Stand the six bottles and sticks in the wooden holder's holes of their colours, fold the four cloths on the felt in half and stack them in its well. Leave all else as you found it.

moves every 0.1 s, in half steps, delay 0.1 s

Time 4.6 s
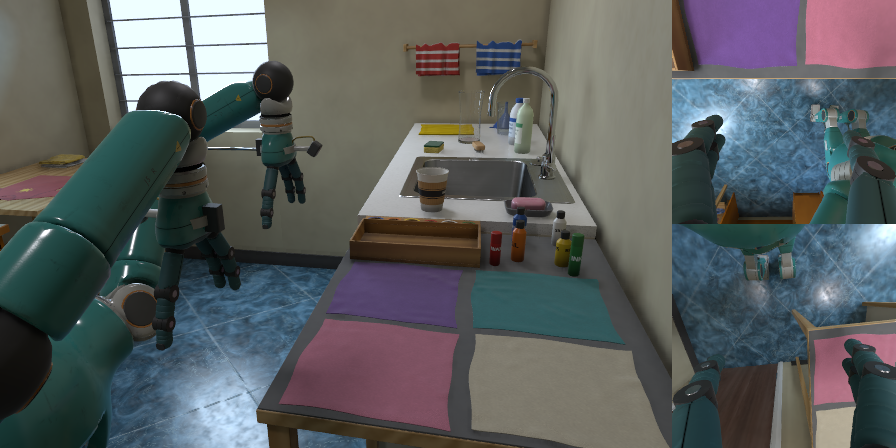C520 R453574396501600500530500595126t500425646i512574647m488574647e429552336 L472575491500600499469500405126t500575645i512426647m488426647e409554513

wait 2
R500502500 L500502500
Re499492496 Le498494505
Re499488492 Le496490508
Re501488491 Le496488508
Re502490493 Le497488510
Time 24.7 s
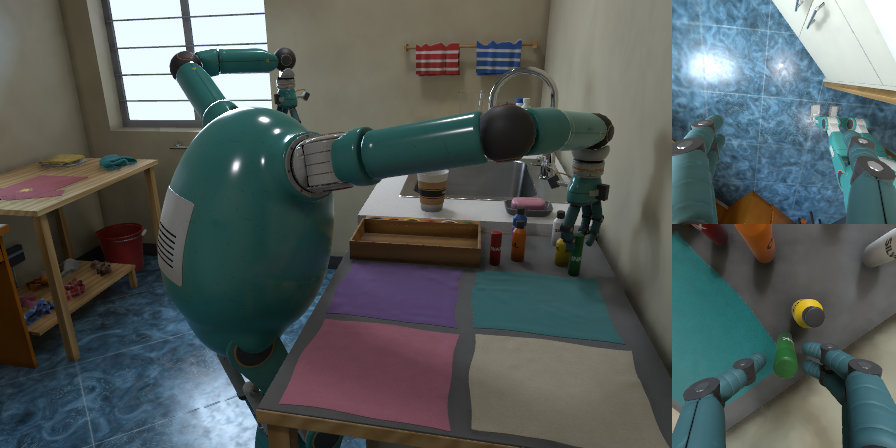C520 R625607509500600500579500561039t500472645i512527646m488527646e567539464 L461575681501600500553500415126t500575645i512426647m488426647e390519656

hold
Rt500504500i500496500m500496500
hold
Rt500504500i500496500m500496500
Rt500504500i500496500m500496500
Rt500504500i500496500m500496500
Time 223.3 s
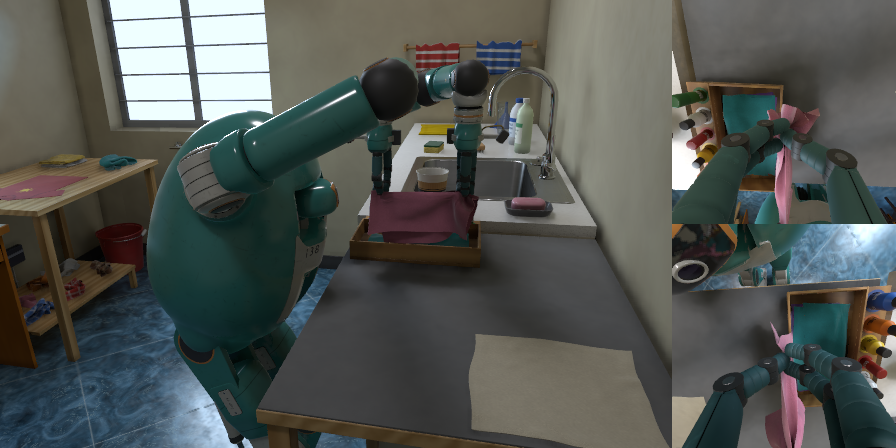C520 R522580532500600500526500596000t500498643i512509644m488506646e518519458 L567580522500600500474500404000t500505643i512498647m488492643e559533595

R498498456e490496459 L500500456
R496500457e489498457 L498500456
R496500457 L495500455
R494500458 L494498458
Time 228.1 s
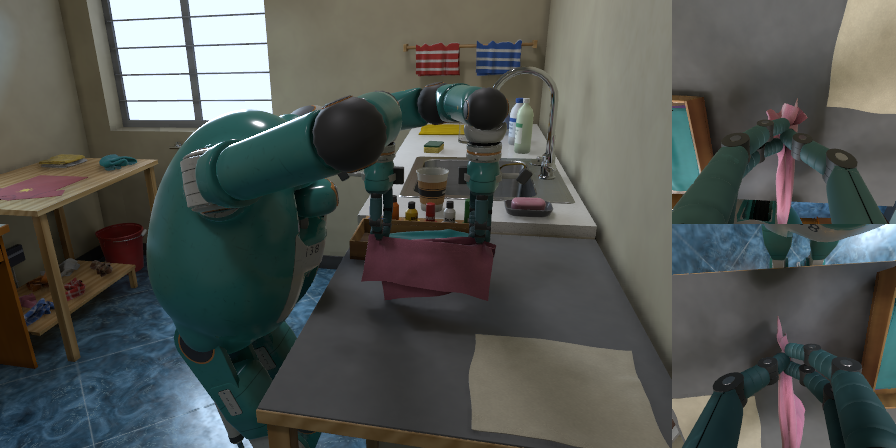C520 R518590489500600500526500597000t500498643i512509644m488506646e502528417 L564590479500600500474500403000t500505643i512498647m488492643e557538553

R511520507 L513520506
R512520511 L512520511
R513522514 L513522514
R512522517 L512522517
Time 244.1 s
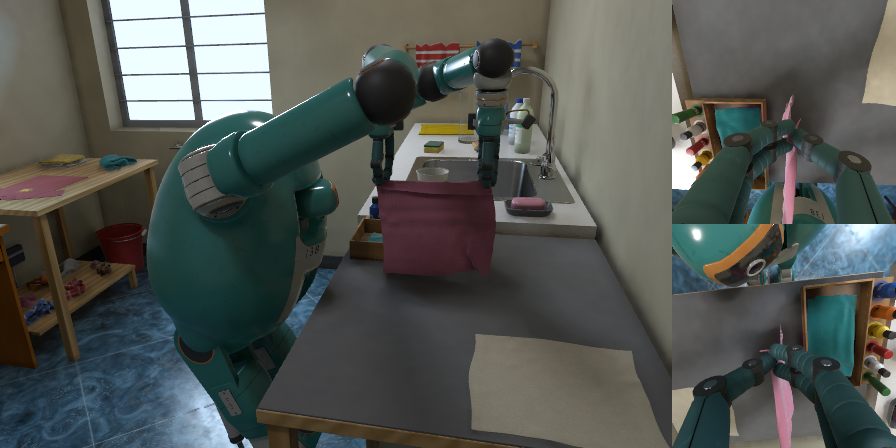C520 R522569524501600500529500596000t500483643i512493643m488495643e516518451 L574570510500600501471501404000t500515644i512503644m488503644e559528581

R493488515 L493488522500496500500
R492488513501496502500 L494490519498496501500
R494490513 L495490516
R493492511500498500500 L497492516500498500500
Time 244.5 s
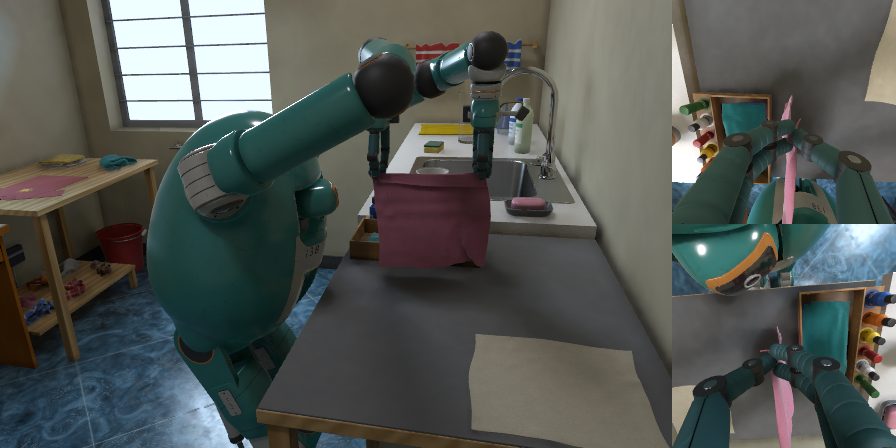C520 R520567527500600501527500596000t500483643i512493643m488495643e516517454 L572567514500600500473500404000t500515644i512503644m488503644e558527586

R494494508 L496494512
R498496505 L498496507
hold
hold
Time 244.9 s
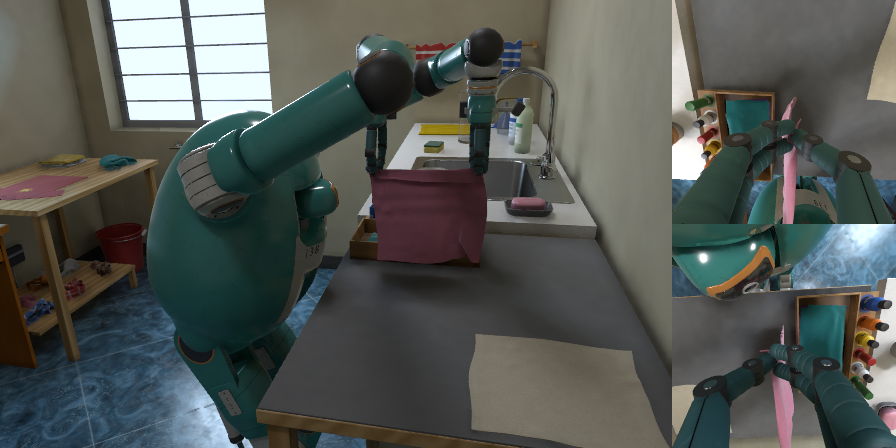C520 R519566529500600500526500597000t500483643i512493643m488495643e516516455 L572566517501600500474500403000t500515644i512503644m488503644e558526587

hold
hold
hold
hold
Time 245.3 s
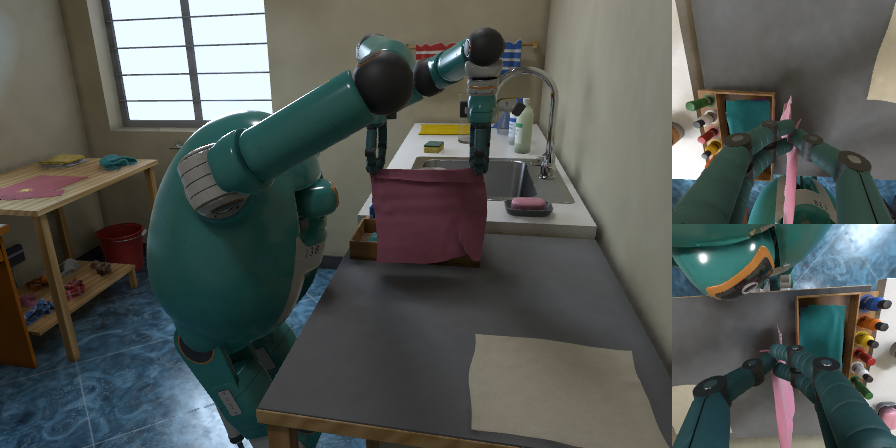C520 R519566529500600500526500597000t500483643i512493643m488495643e516516455 L572566517500600500474500403000t500515644i512503644m488503644e558526587

hold
hold
hold
hold
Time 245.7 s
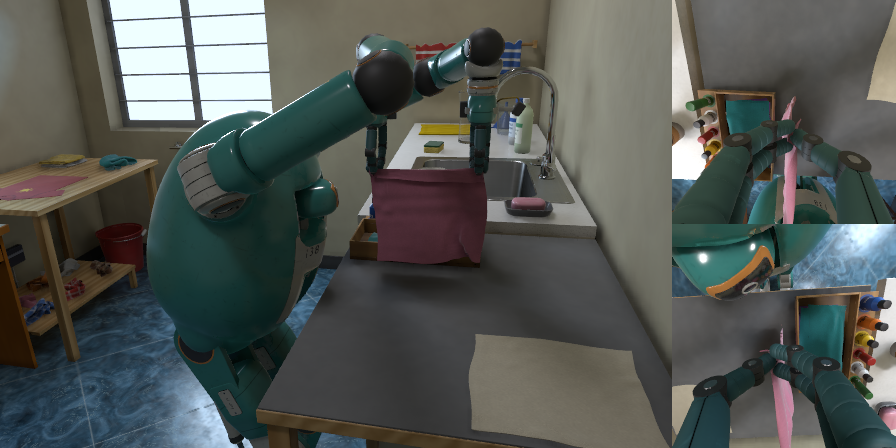C520 R519566529500600500526500597000t500483643i512493643m488495643e516516455 L572566517500600500474500403000t500515644i512503644m488503644e558526587

hold
hold
hold
hold
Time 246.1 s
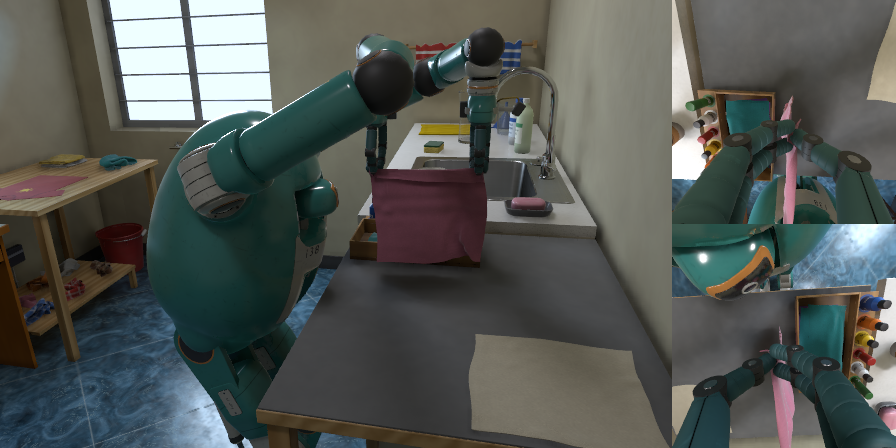C520 R519566529500600500526500597000t500483643i512493643m488495643e516516455 L572566517500600500474500403000t500515644i512503644m488503644e558526587

hold
hold
R498496501 L499498503
R497492503 L497494503
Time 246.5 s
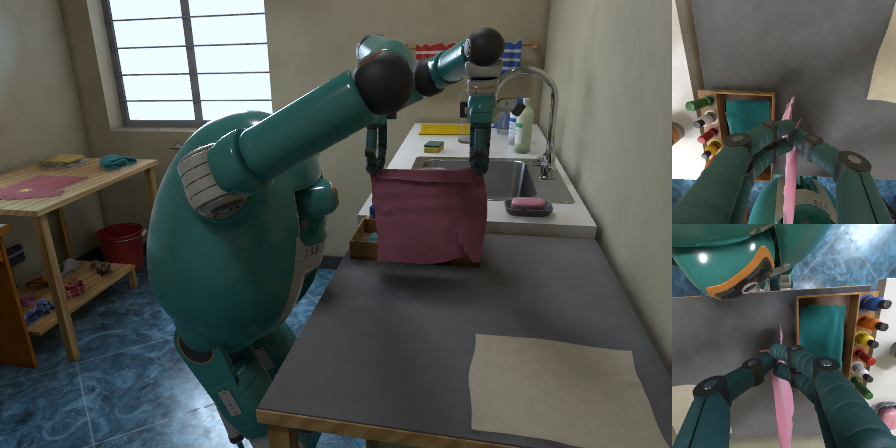C520 R519566529500600500526500597000t500483643i512493643m488495643e516516455 L572566517500600500474500403000t500515644i512503644m488503644e558526588

R496490506 L496490506
R494488508 L496490508
R494486508 L497490510e492484509
R495486510 L496490512e490480514
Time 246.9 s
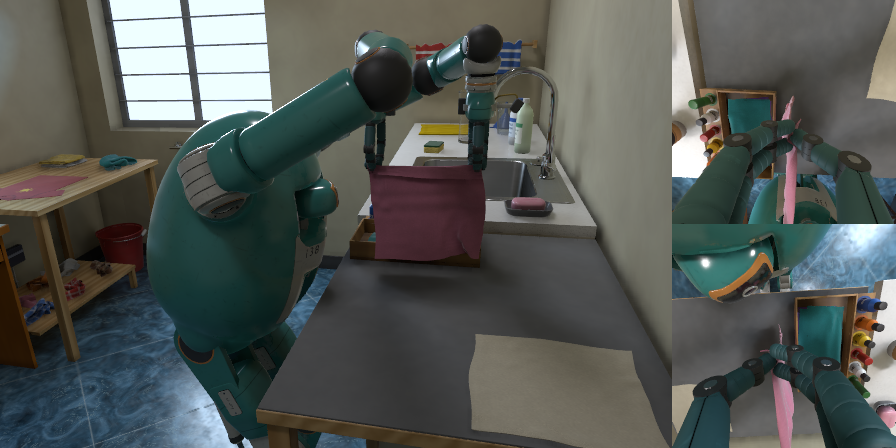C520 R518563530500600500526499597000t500483643i512493643m488495643e515514457 L571564518500600500474500403000t500515644i512503644m488503644e557524589

R494488513 L494490513e491484516
R494490513 L494496515e493488515
R496492514 L497494516e492490520
R496498514 L498498518
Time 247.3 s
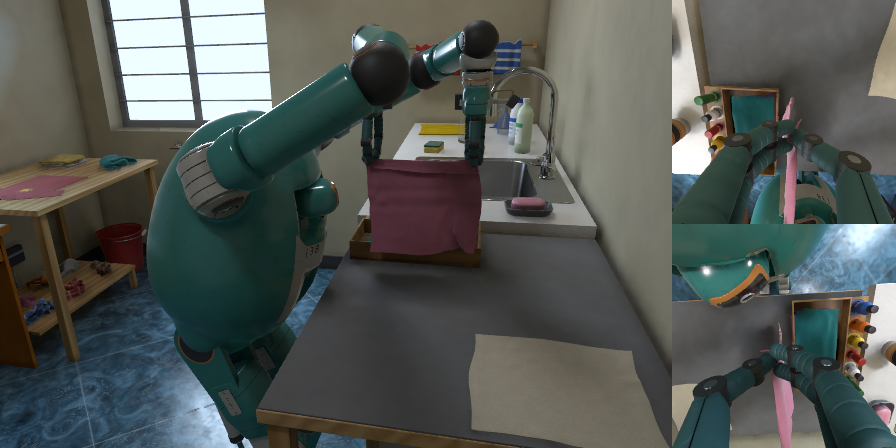C520 R517560533500600500526499597000t500483643i512493643m488495643e515513459 L570562521501600500474500403000t500515644i512503644m488503644e555521593

R495496516 L496498518
R494498521 L494500521
R495498523 L495498523
R496498520 L498498524
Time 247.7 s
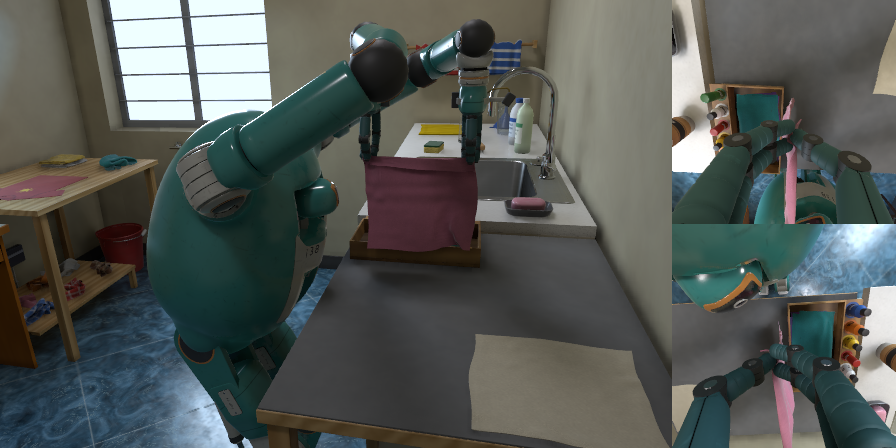C520 R516560537500600500526500597000t500483643i512493643m488495643e515512464 L569562525501600500474500403000t500515644i512503644m488503644e554521597

R496500520 L500500523
R498500520 L499500522
R498500520 L498500520
R500502519 L500502519
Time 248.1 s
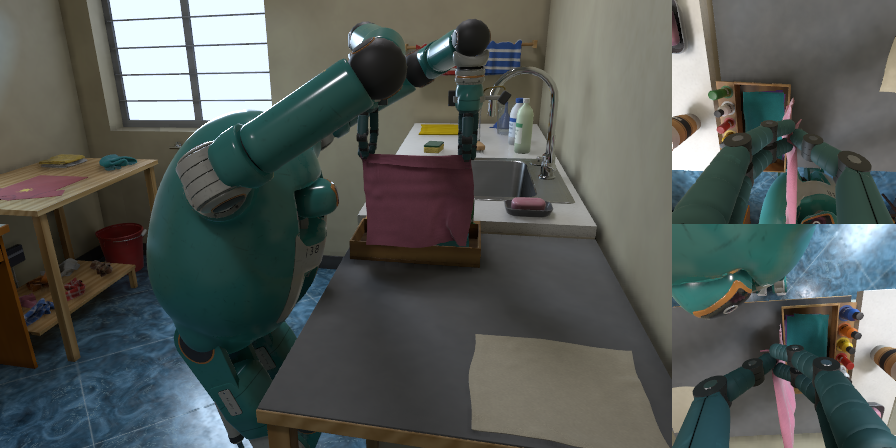C520 R516560541500600500526500597000t500483643i512493643m488495643e515511468 L568561530501600500474500403000t500515644i512503644m488503644e553522602

R500504517e497494516 L501502516
R499504515 L501504515
R501502515 L501504515
R502504512 L502506512501498502500
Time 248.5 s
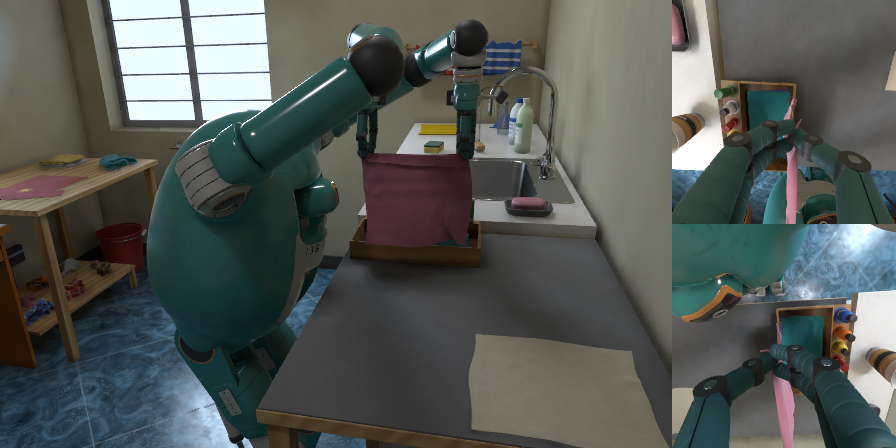C520 R515560545500600500526500597000t500483643i512493643m488495643e515511471 L568562534501600500474500403000t500515644i512503644m488503644e552522605

R501504510 L501504510
R501504508 L501502508500500500500
hold
L500500500
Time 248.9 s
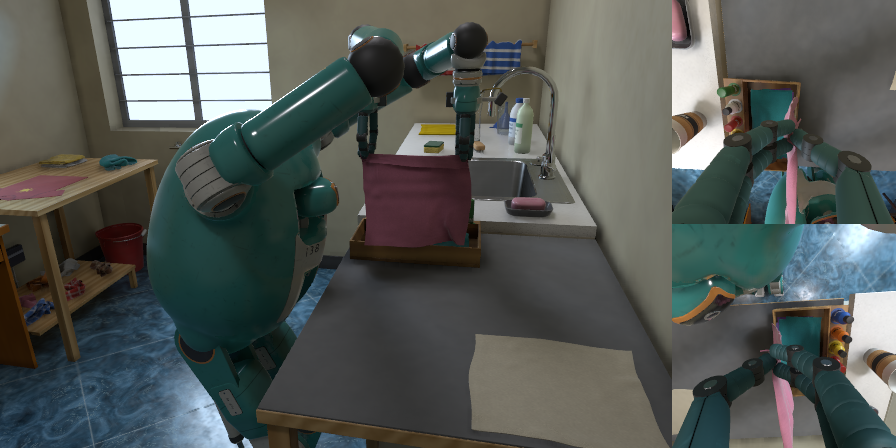C520 R516561547500600500526500597000t500483643i512493643m488495643e515511473 L569563536500600500474500403000t500515644i512503644m488503644e552523606

hold
hold
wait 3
R500498500 L500498500
R500494500 L500496500
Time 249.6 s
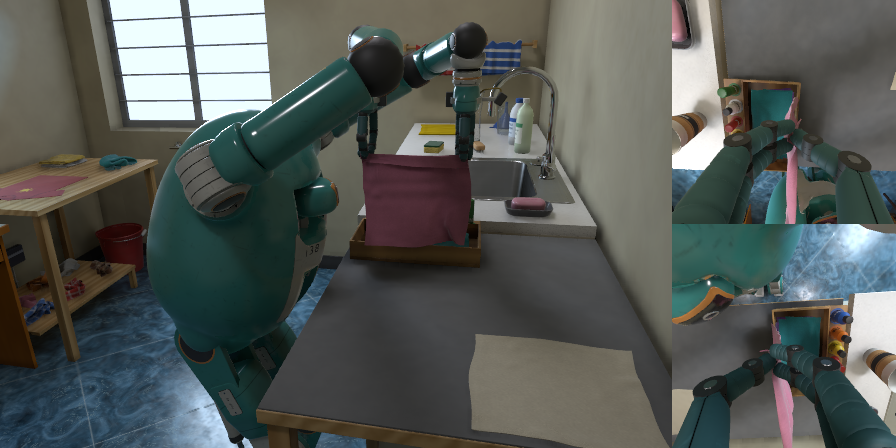C520 R516561547500600501526499597000t500483643i512493643m488495643e515511473 L569563536500600500474500403000t500515644i512503644m488503644e552523606

R500492500 L500492500
R499492498 L500490500
R499492498 L499490498
R500492500 L499492498
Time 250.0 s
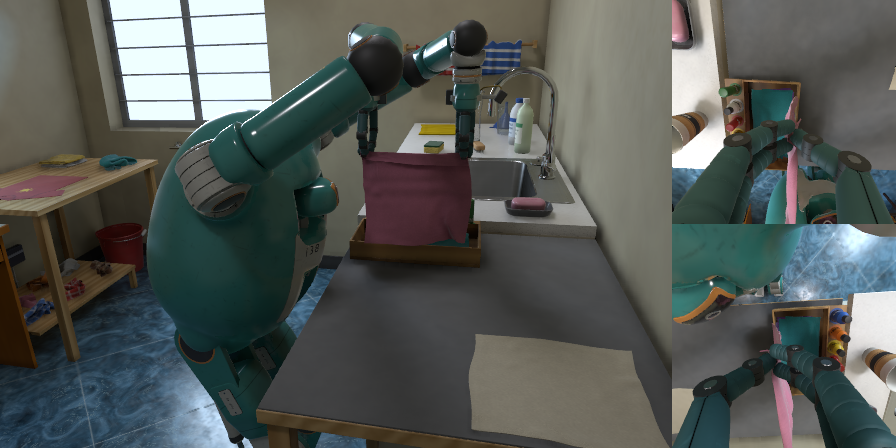C520 R516559547500600501526499597000t500483643i512493643m488495643e514511473 L568561536500600500474500403000t500515644i512503644m488503644e552522606

R500492500 L500492500
R498494501 L500494500
hold
hold
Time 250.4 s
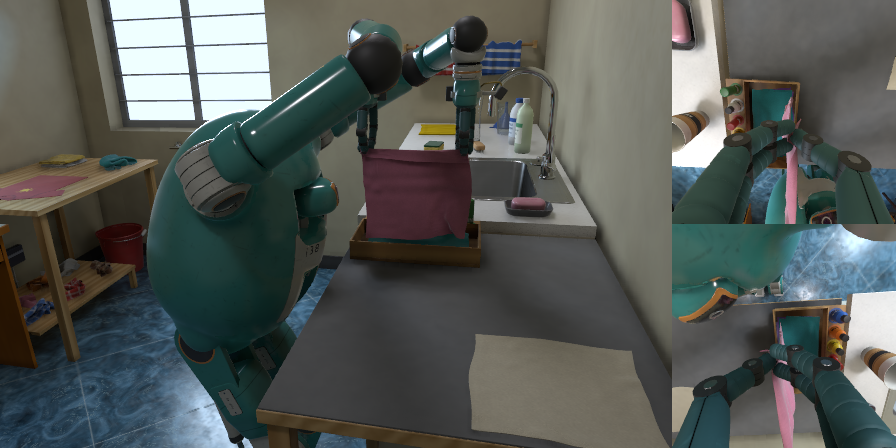C520 R516558547500600501526499597000t500483643i512493643m488495643e514510473 L568560536500600500474500403000t500515644i512503644m488503644e552522606

R500500500
hold
hold
hold
